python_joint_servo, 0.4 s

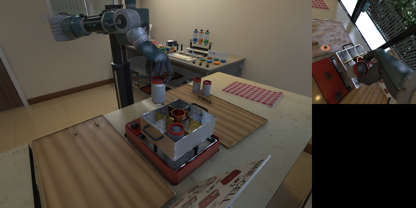R joints 95 86 -90 96 90 -59 1, 522 -436 1049, -1 0 -100, 98 17 -1, 46, tips 15 15 124, 24 77 125, 7 76 125, -10 42 56, -22 42 51. Torso joints 712. Base. Camera 831 -929 1277, -47 72 -50, 84 54 -2
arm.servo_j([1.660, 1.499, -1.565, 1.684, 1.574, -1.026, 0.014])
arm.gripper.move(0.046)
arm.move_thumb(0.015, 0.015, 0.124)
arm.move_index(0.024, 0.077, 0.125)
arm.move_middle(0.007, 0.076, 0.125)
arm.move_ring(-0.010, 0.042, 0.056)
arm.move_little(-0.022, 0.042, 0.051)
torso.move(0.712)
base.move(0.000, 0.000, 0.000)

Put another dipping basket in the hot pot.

arm.servo_j([1.669, 1.482, -1.616, 1.497, 1.679, -0.993, -0.191])
arm.gripper.move(0.032)
arm.move_thumb(0.017, 0.040, 0.119)
arm.move_index(0.023, 0.063, 0.123)
arm.move_middle(0.006, 0.064, 0.122)
arm.move_little(-0.021, 0.041, 0.052)
torso.move(0.714)
